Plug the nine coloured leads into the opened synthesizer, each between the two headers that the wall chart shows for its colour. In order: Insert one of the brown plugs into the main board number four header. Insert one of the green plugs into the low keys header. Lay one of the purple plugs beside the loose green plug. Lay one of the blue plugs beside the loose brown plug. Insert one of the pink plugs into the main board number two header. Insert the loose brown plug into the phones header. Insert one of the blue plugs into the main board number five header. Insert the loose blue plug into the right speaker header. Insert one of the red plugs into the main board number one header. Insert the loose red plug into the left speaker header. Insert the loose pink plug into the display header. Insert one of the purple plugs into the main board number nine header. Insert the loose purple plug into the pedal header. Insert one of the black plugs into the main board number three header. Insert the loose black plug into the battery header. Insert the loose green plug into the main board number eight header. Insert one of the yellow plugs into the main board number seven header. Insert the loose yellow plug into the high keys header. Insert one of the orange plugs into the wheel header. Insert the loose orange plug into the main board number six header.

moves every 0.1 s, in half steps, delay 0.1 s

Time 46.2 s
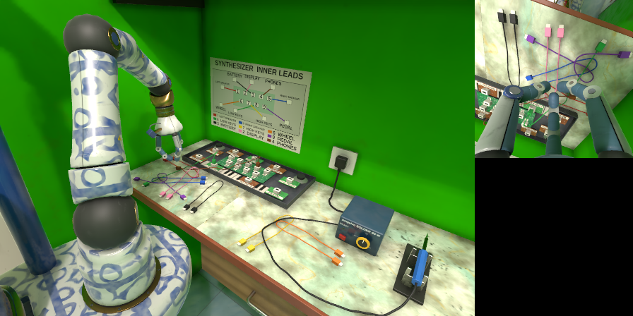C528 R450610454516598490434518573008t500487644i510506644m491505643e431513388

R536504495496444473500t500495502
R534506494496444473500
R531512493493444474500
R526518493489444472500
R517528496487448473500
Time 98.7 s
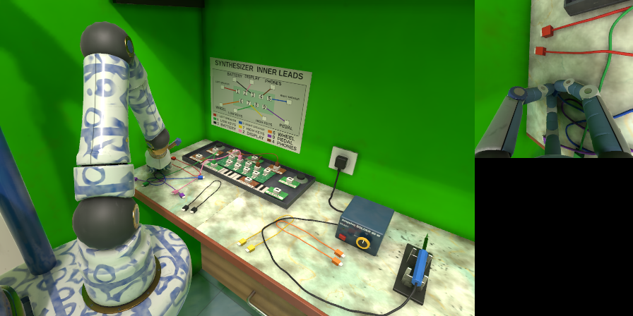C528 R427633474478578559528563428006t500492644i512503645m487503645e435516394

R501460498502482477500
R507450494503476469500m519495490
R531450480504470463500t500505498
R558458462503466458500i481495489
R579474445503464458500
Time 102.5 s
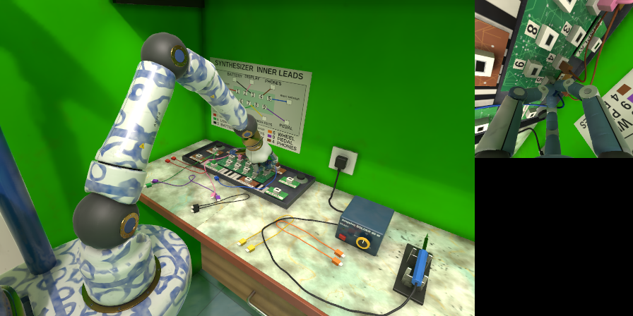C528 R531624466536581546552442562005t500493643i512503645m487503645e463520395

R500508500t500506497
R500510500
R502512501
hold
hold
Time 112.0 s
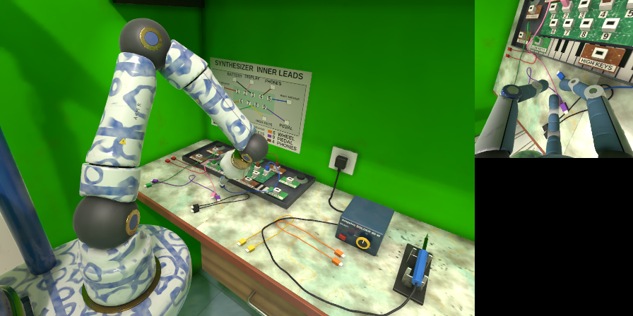C528 R494618438471570565545571445021t500481646i516509646m484509647e457515390

R500520500501510513500
hold
R499502497
R501500498500500500500
hold
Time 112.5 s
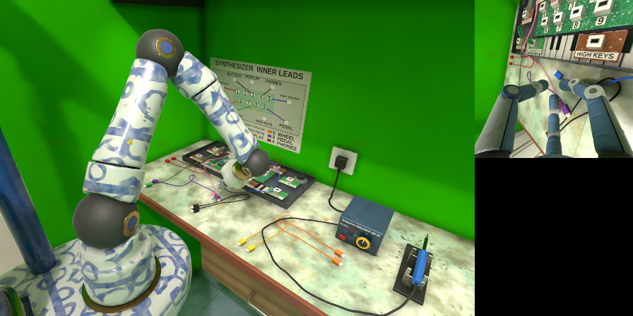C528 R494622438469565569532575443021t500481646i516509646m484509647e461519394

hold
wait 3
R496504509499500502500
R493510519
R492514527499498502500
R490516531497498503500
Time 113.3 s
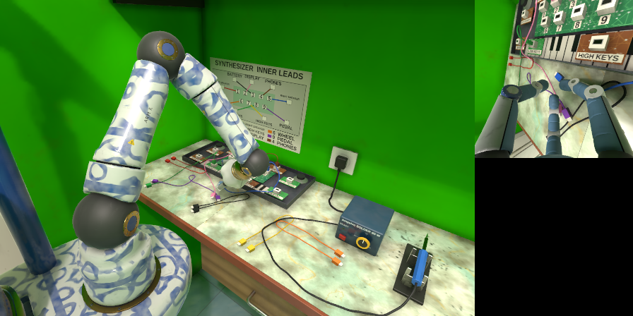C528 R493624440468565568531576442021t500481646i516509646m484509647e461520395

R490520531497498503500
R489524528
R492526521499500502500
R496524511
R498518506500500500500
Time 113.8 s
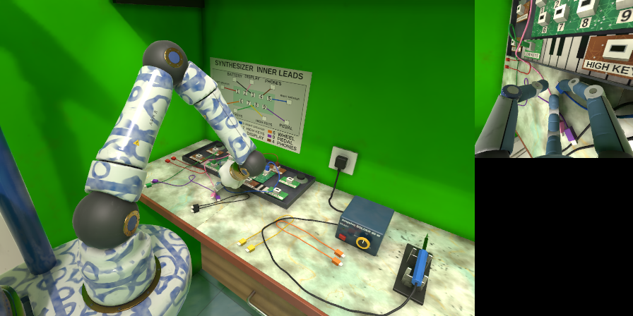C528 R491630447465566566530575441021t500481646i516509646m484509647e462524401

R499512502
hold
R500502500
hold
hold
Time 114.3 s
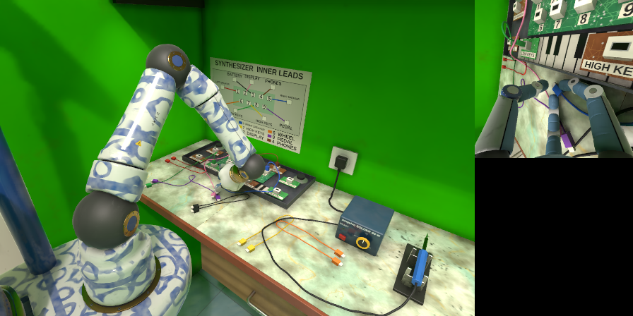C528 R491632448465566567530575441021t500481646i516509646m484509646e462526403

R500502500t500504500i496498500m504498500
R501504498
R501506498t500504500m504498500
R501504498t500501500i499501500m502500500e497508507
Rt500504498i494499497m507498497
Rt500509496i487496494m513495494
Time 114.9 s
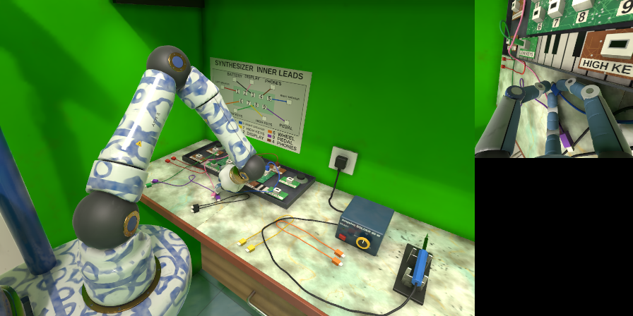C528 R491633447465566567530575441013t500486646i514505646m486505646e462527403

Rt500513493i482492490m518492489
Rt500510495m518493490
Rt500505497
Ri483495491
hold
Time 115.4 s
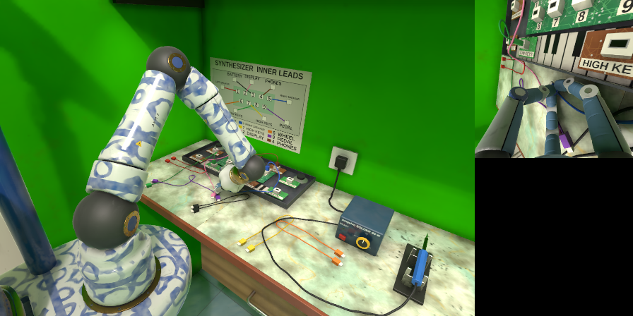C528 R491633447465566567530575441004t500495642i513502645m488502645e462528404

hold
R500486500500496494500t500504498i482495491m518495490
R500468500503492486500i482495490
R501446498505488476500
R503430497505482465500
R515430489506476457500
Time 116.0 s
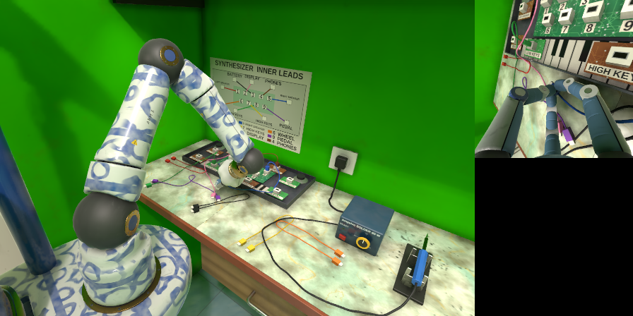C528 R491627447468568566541573445004t500495642i512502645m488502645e458522399

R531442480505472453500
R550466470504470450500
R564488462504470450500e501492485
R570500456502470449500e510500497
R572500457500470451500e513500499
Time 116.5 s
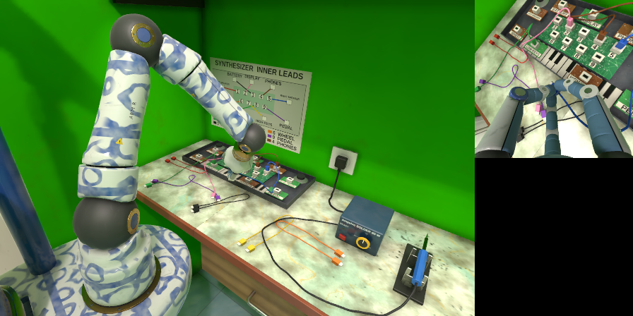C528 R501615441484575564580548464004t500495642i512502645m488502645e453513387

R572496470498468450500
R570490484495468451500
R569482505493468450500
R567476520493468452500
R569472533491468451500
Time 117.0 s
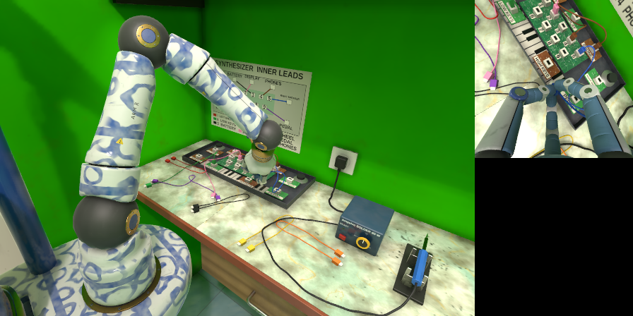C528 R521613434501580559600505492004t500495642i512502645m488502645e456513387

R568470539491468451500
R567472543491466451500e503518527
R567480543489466451500e505524532
R567494543486468452500
R562508539486468454500
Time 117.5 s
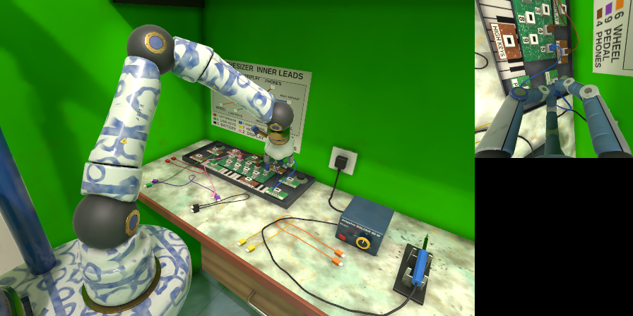C528 R540606444519581555589462525004t500495642i512502645m488502645e458518393

R545534528485470456500
R525556518484472457500
R508562507486478465500e504520523
R500558500489482472500t500505497
R498546499492488482500
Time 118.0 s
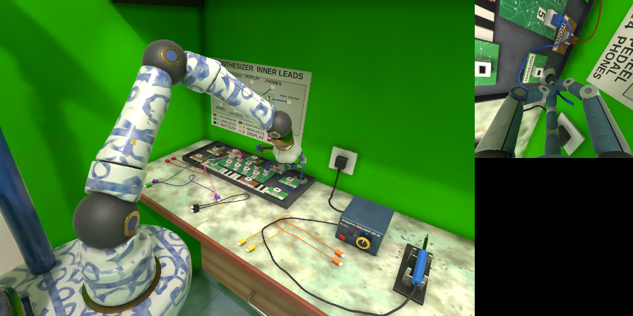C528 R552616451536579551559439553004t500495642i512502645m488502645e461525401

R498530499494492489500
R498514499
R498504499499500497500i482494490
hold
hold
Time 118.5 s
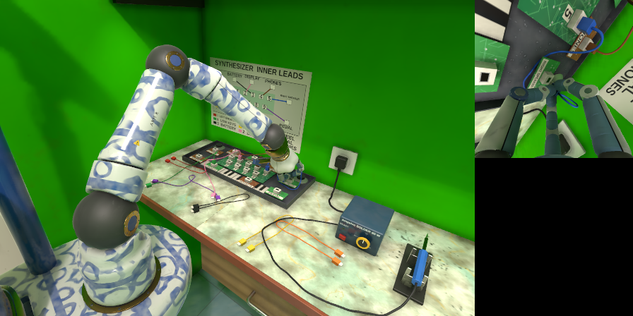C528 R551623451540577549548436560004t500495642i512502645m488502645e462527403

hold
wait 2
R496502500
R494506500
R497508501
R504508501
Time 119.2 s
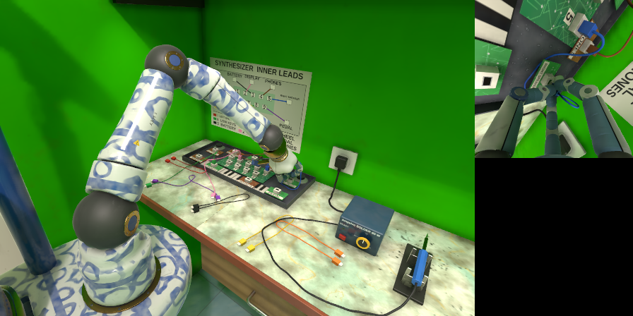C528 R551623451541577549548436560004t500495642i512502645m488502645e462527403

R504508501
R502508501t500504498
R502510501
R502512501
hold
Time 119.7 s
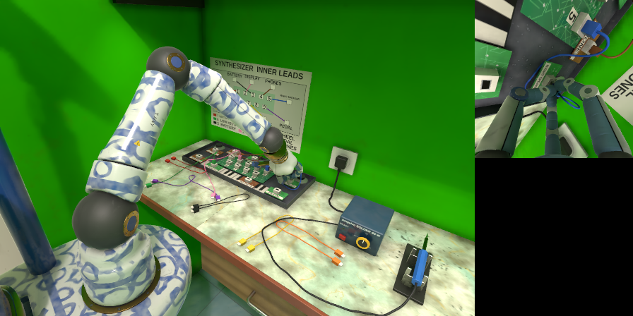C528 R551625451541577549548436560003t500496641i512502645m488502645e462528404

R501510503i481494489
hold
hold
R501514503t500506497i478492486m522492486
R501518503t500506496i477491485m523491485
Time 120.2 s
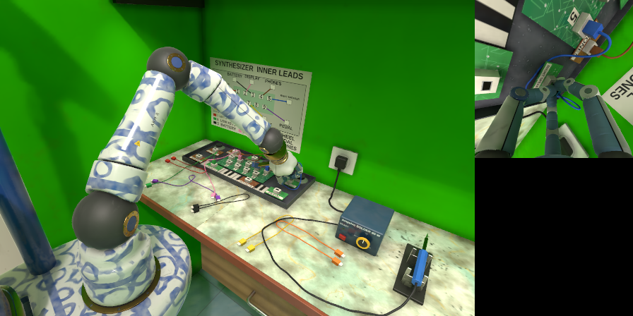C528 R551625451541577550548436560003t500496641i512503645m488502645e463528404

hold
R502514505497500501500
hold
R501510503
Rt500504498i482493490m518494490
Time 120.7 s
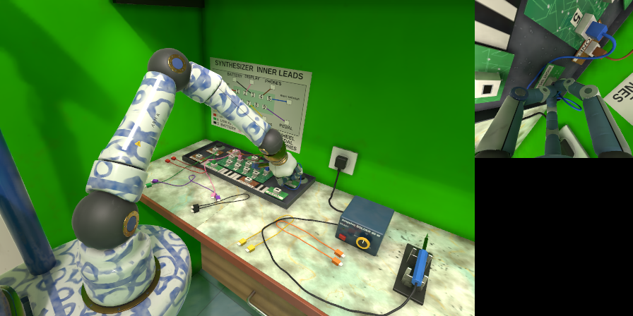C528 R551626451541577549548436560003t500497641i512502645m488502645e463529405

R501504503t500501499i494498497m506498497
R499500502500500500500t500499500i501500500m499500500
R500500500t500499500i501501500
Rt500498500i501501500m499501500
Rt500497500i501501500m499501500
Rt500496501i503502500m497502500
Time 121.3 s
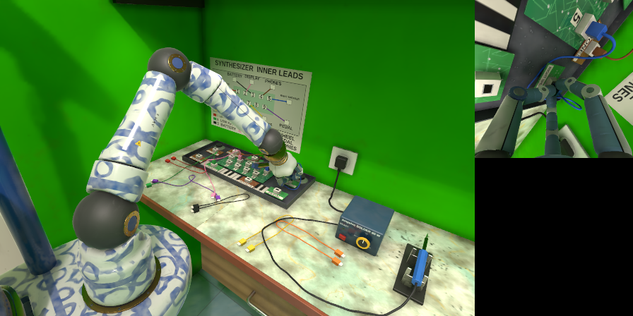C528 R551626451541577549548436560007t500495641i515503645m486503645e463528404

hold
Rt500497501m498502500
Rt500493503i500503501m499504501
R498498499t500492504i500503501
R492490493t500491504
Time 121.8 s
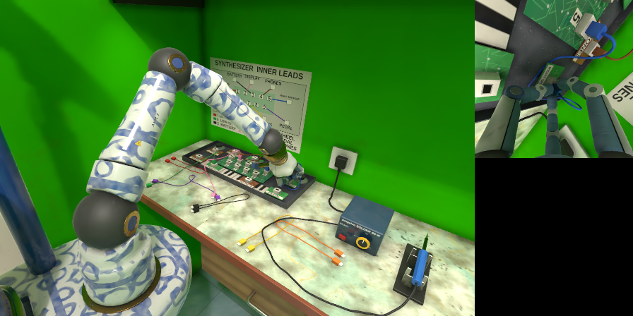C528 R551626451541577549548436560015t500489643i517506646m484507646e463528404

R482480485i500502500m499502500
R469472486t500497501m499502500
R464464493501500503500t500498501i501502501
R475452499503504508500t500498501
R489442500504510517500e482476476
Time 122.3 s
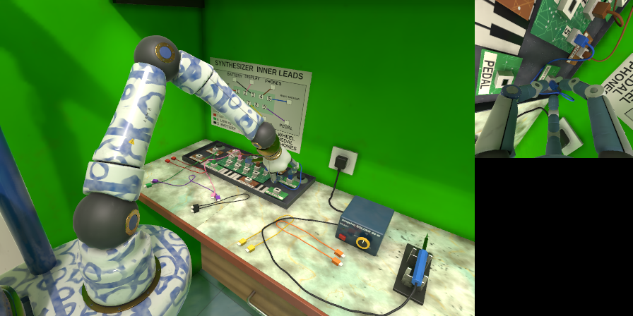C528 R544619448540577550550436559023t500481646i517509646m483509646e458522399

R487426506506518528500e474482484
R469416514506524539500e465484486
R433434523506532545500e453488493
R401464535505534547500e446490496
R381490542505532547500e444494500
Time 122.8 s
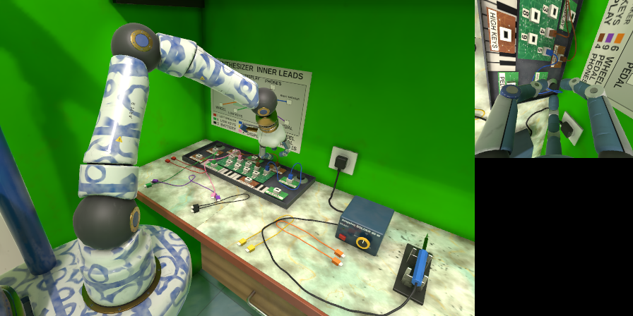C528 R533601452525584547578453541024t500480647i518510647m483510646e449517394

R376504544504532545500
R376510544501530541500
R376512544501528541500
R376514544499528540500e456508502
R376514544497528540500t500501500i498499500m502499501e455512506
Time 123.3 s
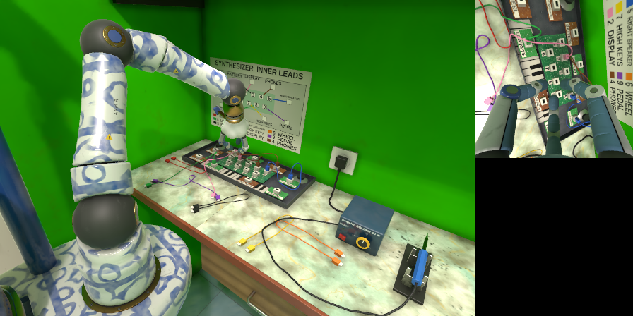C528 R499603464505589545598488514024t500480647i518510647m483510646e435515393

R376514544497528540500t500504499i494497498m504498499e458510508
R376514544497530542500t500501500i498499500m501500500e463510507
R378514543495530541500e465514508
R376516542493530540500
R376518542490530541500i501501500
